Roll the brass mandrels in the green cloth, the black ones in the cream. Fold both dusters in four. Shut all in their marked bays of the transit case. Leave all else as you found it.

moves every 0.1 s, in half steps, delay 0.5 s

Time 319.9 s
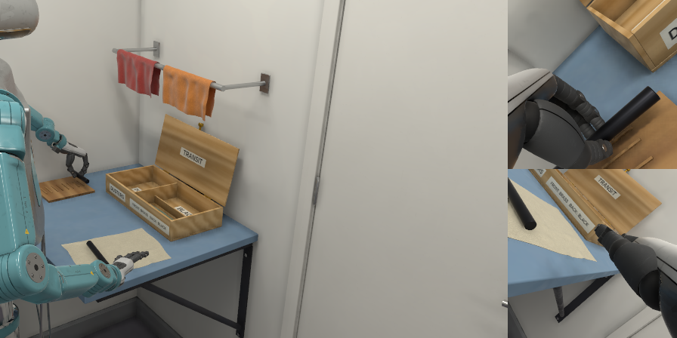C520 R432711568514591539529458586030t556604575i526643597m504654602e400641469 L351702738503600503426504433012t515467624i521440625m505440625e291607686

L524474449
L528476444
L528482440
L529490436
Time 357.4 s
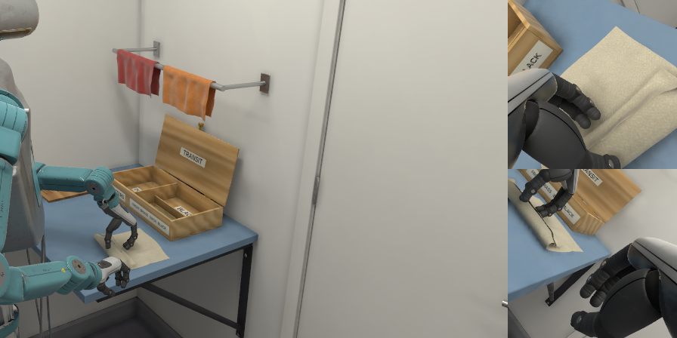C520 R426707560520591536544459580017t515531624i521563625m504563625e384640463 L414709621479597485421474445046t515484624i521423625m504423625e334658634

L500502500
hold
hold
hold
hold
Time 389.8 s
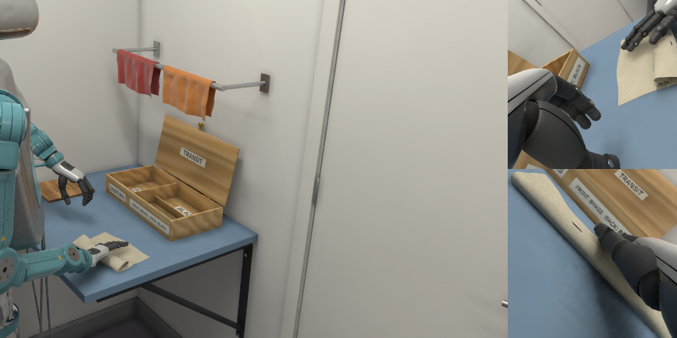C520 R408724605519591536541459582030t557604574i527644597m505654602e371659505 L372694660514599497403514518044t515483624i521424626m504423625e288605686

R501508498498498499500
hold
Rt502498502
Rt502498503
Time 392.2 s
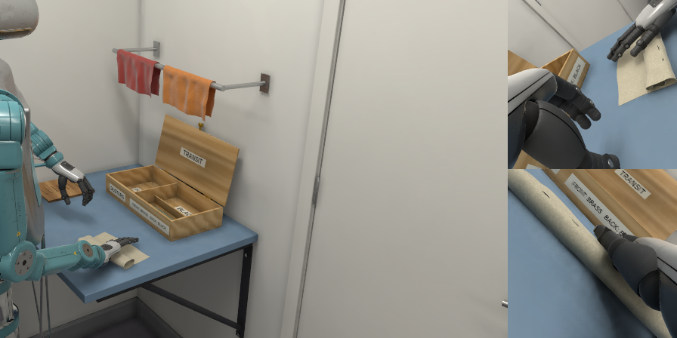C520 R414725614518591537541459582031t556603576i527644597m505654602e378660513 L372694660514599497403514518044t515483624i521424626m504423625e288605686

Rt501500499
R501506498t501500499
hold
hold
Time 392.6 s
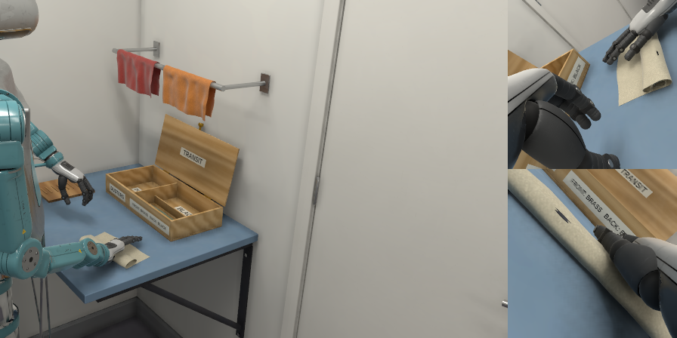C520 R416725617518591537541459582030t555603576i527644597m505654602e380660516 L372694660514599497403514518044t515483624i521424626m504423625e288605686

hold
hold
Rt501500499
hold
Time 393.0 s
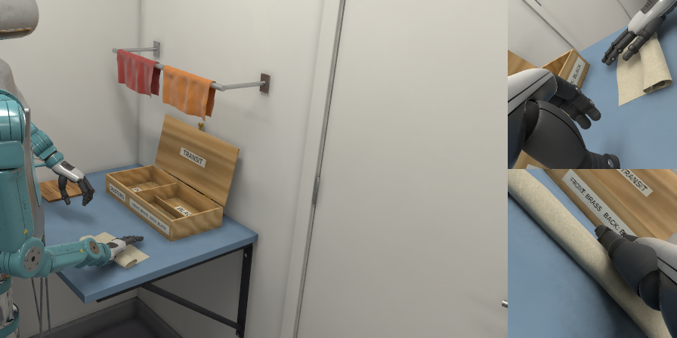C520 R417725617518591536541460582030t555604575i527644597m505654602e381660517 L372694660514599497403514518044t515483624i521424626m504423625e288605686

hold
Rt500501500
R500500500500500500500
R500496500
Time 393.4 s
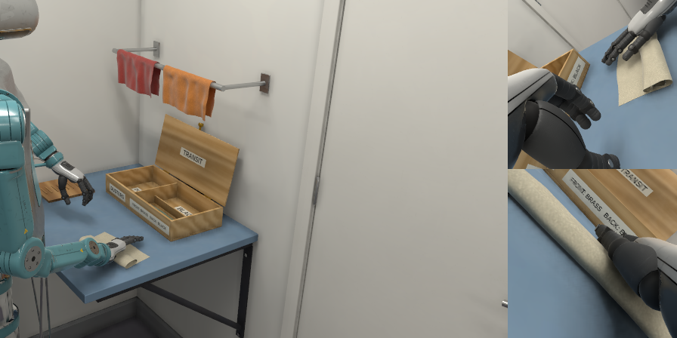C520 R417726617518591536541460582030t555604575i527644597m505654602e381660517 L372694660514599497403514518044t515483624i521424626m504423625e288605686

R499488497501500498500t500499501
R494484494501498496500
R490486486501494498500t500500501
R486492480500490500500
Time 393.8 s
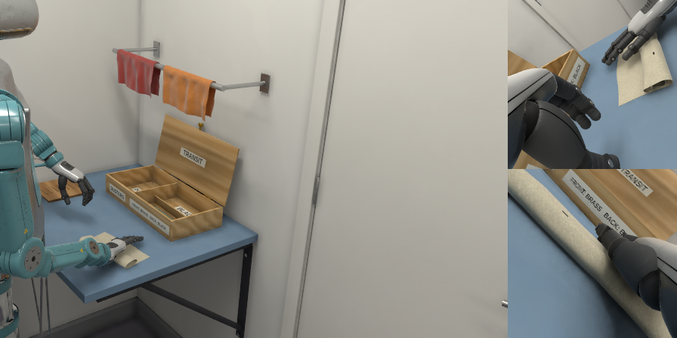C520 R417726617518592536541460582029t556604574i527644597m505654602e381660517 L372694660514599497403514518044t515483624i521424626m504423625e288605686

R485496478500488500500
R488504481501490498500t501500500
R493512489t500500499
R495514496
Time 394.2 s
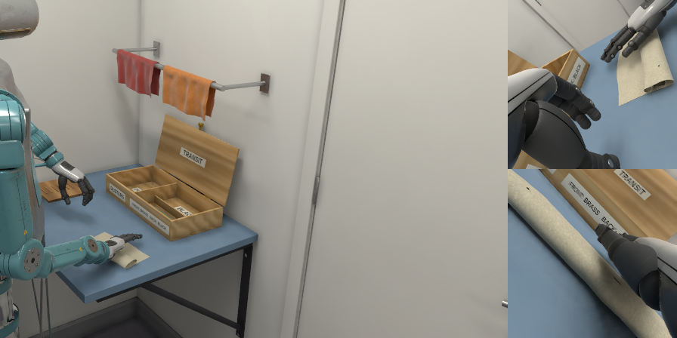C520 R416723616518591537539459582030t556604574i527644597m505654602e381660515 L372694660514599497403514518044t515483624i521424626m504423625e288605686

Rt498501500
Rt494502501
Rt495502501
Rt501500500
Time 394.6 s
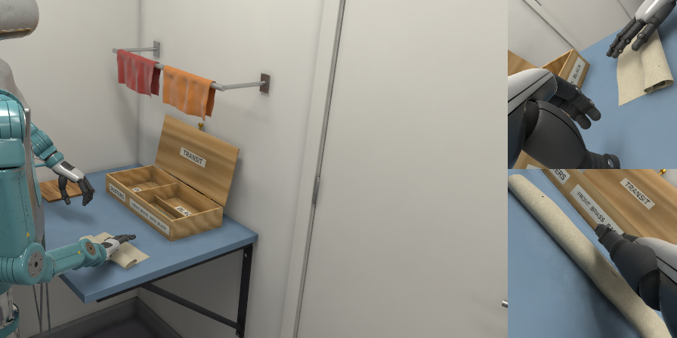C520 R413723611516591538533458585030t556604575i527644597m505654602e385660508 L372694660514599497403514518044t515483624i521424626m504423625e288605686

R500502500t501500500
R500504500t499500500
R500506500t499500500
R500506500t497501500
R500506500t501500500
R501508498t501500500
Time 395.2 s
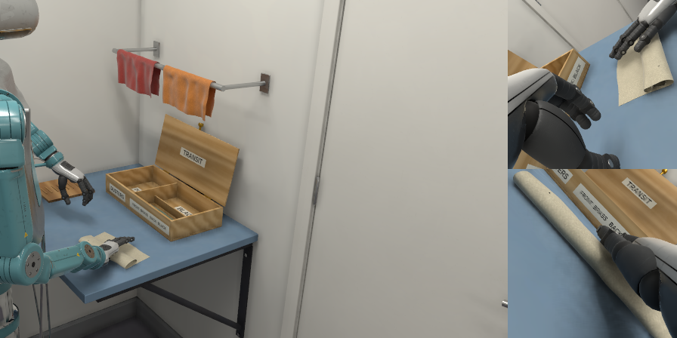C520 R413724611516591538533458585029t553605575i527644597m505654602e383660509 L372694660514599497403514518044t515483624i521424626m504423625e288605686

R501508498t503499500
Rt502499501
hold
Rt502498502
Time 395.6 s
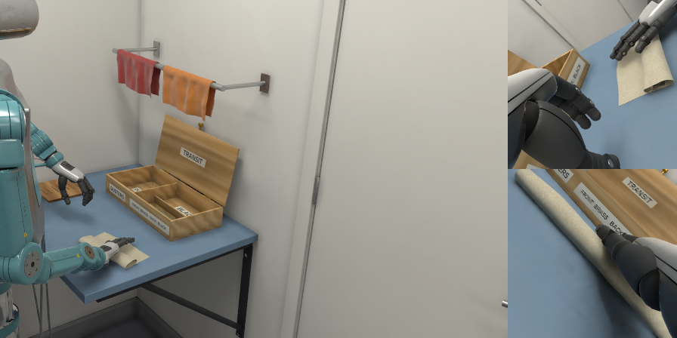C520 R413725611516591538533458585029t554605574i527644597m505654602e383660509 L372694660514599497403514518044t515483624i521424626m504423625e288605686

hold
R498506499498500499500t503497502
Rt504497502
R500506500t504497502
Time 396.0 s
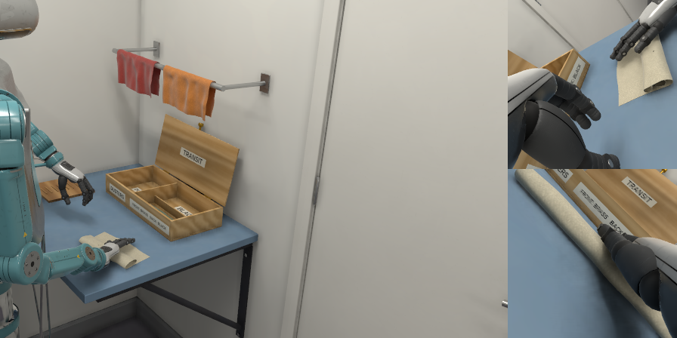C520 R413726611516591539533458584028t554605573i527644597m505654602e383660510 L372694660514599497403514518044t515483624i521424626m504423625e288605686

R504506506
R507506509t504497502
R509506512
R510506514t504497502
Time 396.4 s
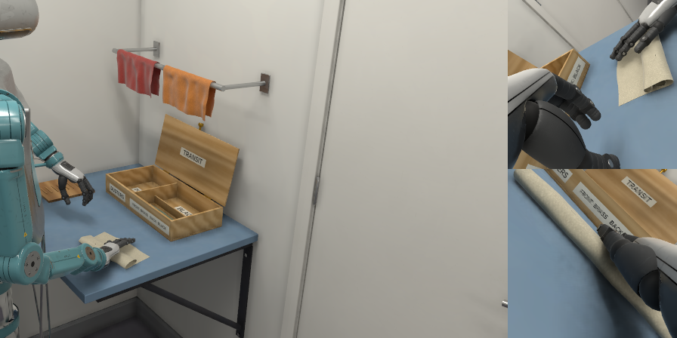C520 R413725612515591539534458584028t554605573i527644597m505654602e383660510 L372694660514599497403514518044t515483624i521424626m504423625e288605686

R512508515t505497502
R512508515
R512508515
R512508515t500499501
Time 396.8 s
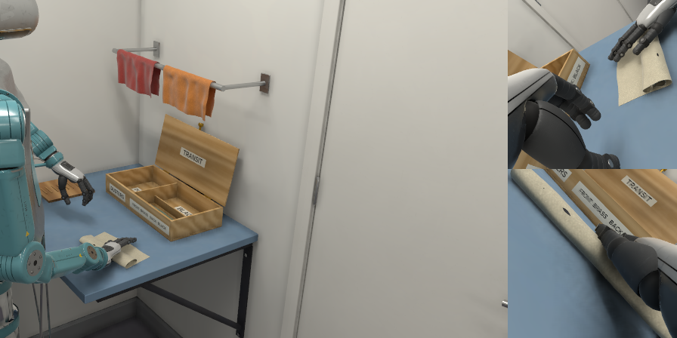C520 R414725613515591539534458584030t556604574i527644597m505654602e384660511 L372694660514599497403514518044t515483624i521424626m504423625e288605686

R512506513t498500501
R512508513t497501501
R512508515
R511508512t495501501
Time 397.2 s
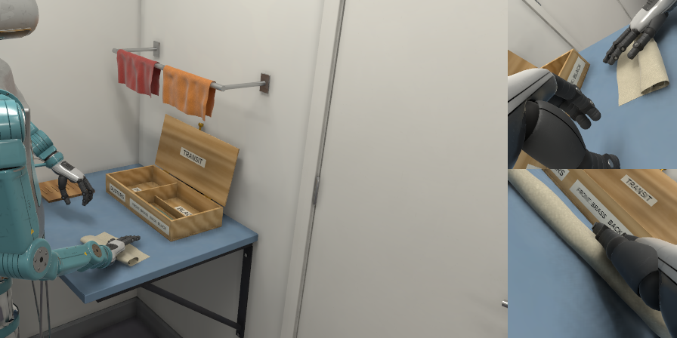C520 R417725616515591539534458584031t560602575i527644597m505654602e386660514 L372694660514599497403514518044t515483624i521424626m504423625e288605686

R511506510t495502501
R509508505
R506508502t498501500
hold
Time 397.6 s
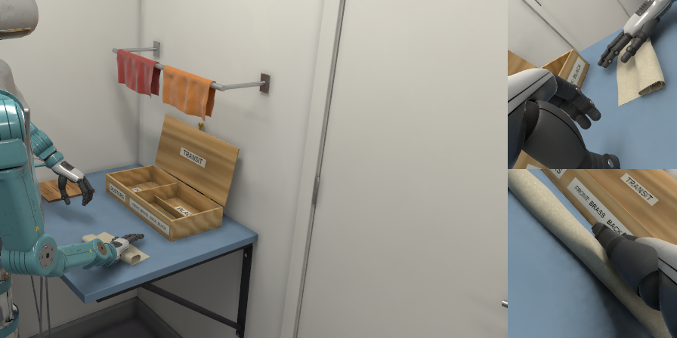C520 R419725620515591539533458584031t559602575i527644597m505654602e388659518 L372694660514599497403514518044t515483624i521424626m504423625e288605686

hold
hold
Rt501500499
hold
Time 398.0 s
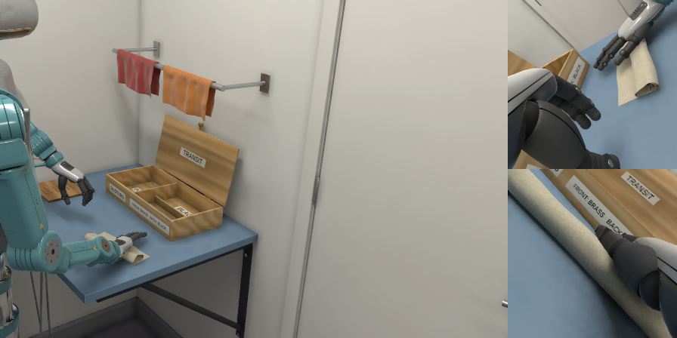C520 R421725622515591539533458584030t555604575i527644597m505654602e390659521 L372694660514599497403514518044t515483624i521424626m504423625e288605686

hold
Rt502500500
R500500500500500500500
R501494498
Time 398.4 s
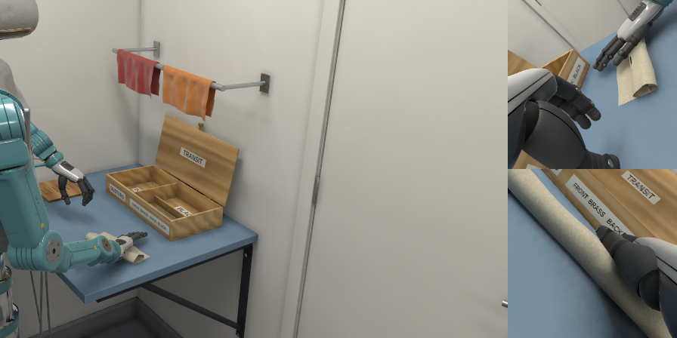C520 R421725622515591538534459585029t554604575i527644597m505654602e390659521 L372694660514599497403514518044t515483624i521424626m504423625e288605686

R500488494501500498500
R495486490501496498500
R491488484501494498500t499500500
R490492480500494500500t498501500
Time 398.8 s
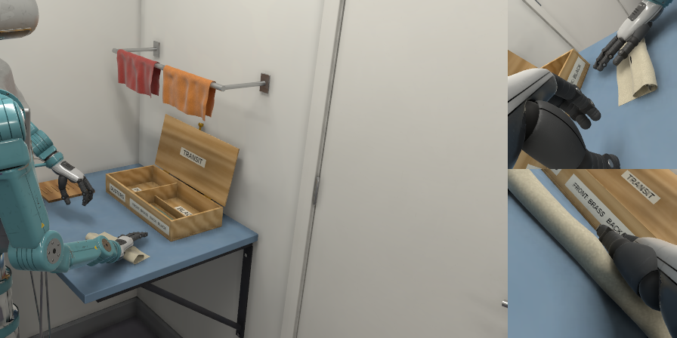C520 R421725622515591538534459585029t555604574i527644597m505654602e391659521 L372694660514599497403514518044t515483624i521424626m504423625e288605686

R485498478499492502500t499500500
R491508484t498501500
R494516492t501500500
Rt501500500
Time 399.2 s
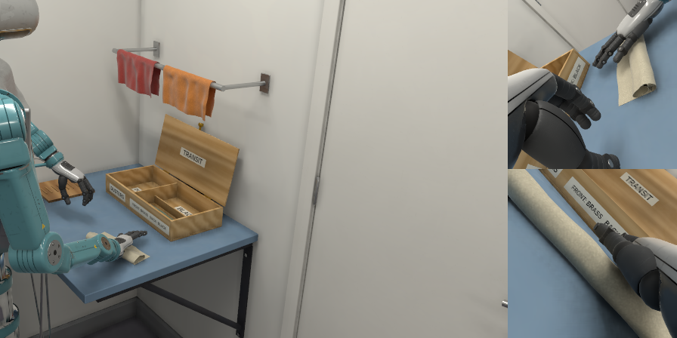C520 R421723621515591538533459585030t557603574i527644597m505654602e392659518 L372694660514599497403514518044t515483624i521424626m504423625e288605686

hold
Rt499500500
hold
Rt500499500
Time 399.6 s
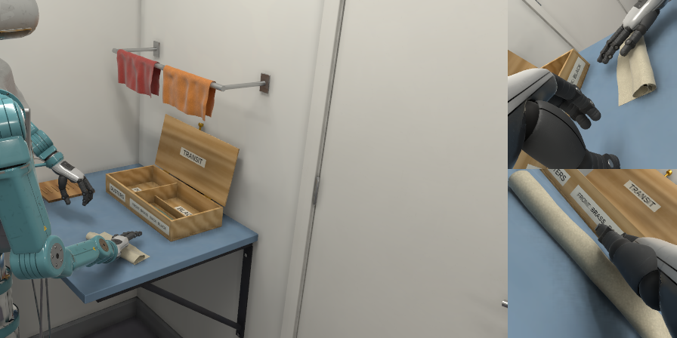C520 R418723617513591539529459587029t555604574i527644597m505654602e394658513 L372694660514599497403514518044t515483624i521424626m504423625e288605686

R500504500t500500501
R500506500
R498506499
R500506500t499500500
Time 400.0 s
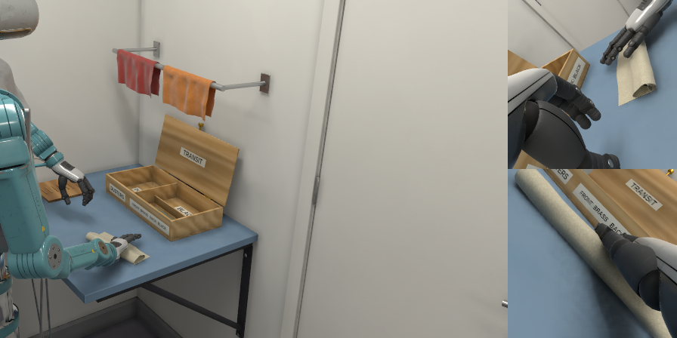C520 R418724617513591539529459587029t556604574i527644597m505654602e393659513 L372694660514599497403514518044t515483624i521424626m504423625e288605686

R501508498
R501508498
Rt501500500
hold
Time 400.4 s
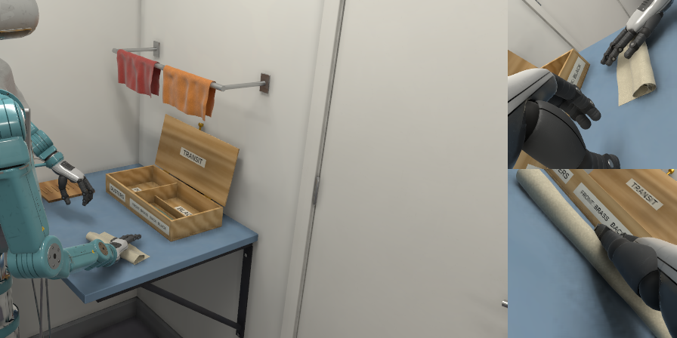C520 R418725617513591539529459586030t556604575i527644597m505654602e393659514 L372694660514599497403514518044t515483624i521424626m504423625e288605686

Rt502499501
hold
hold
R502506501t500499502
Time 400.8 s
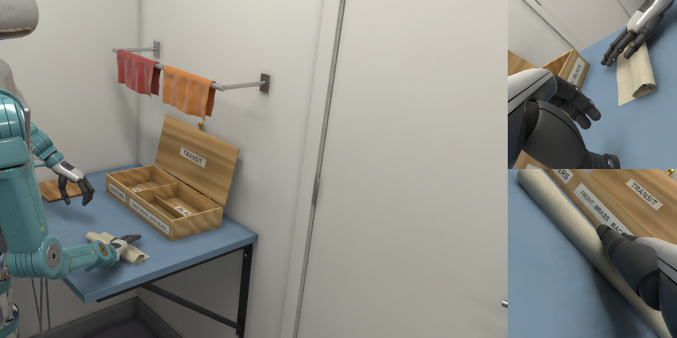C520 R418725617513591540529458586029t554605574i527644597m505654602e392659514 L372694660514599497403514518044t515483624i521424626m504423625e288605686

R507506505
R509508510t500499503
R512508513t501498503
R514508514t499499503
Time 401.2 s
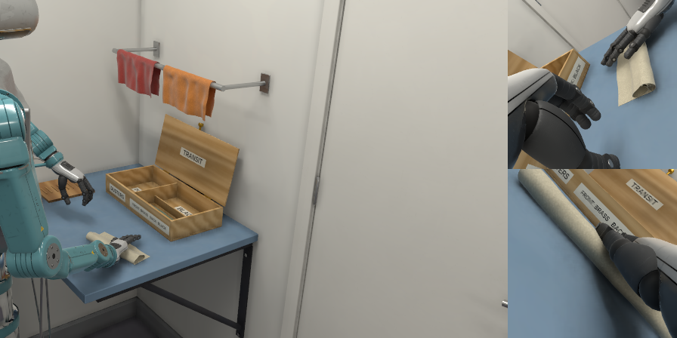C520 R418725617513591540529458586029t556605573i527644597m505654602e392659514 L372694660514599497403514518044t515483624i521424626m504423625e288605686

R515508512t496500502
R515508512t498499502
R514508514t500499502
R514508515t501498502
